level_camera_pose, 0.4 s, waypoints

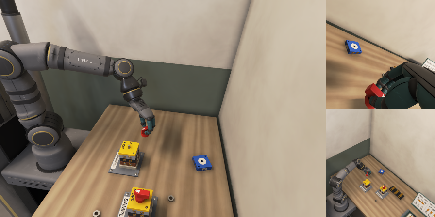R -36 432 494, 1 100 0, 66 -1 -75, 9, tips 13 30 104, 18 52 105, 3 52 105. Base. Camera 1402, 3 57 82, 100 -6 0
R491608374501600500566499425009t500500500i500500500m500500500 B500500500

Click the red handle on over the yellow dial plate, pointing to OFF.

R481608364500600500505500400000t502518493i499487495m500493497 B501500500
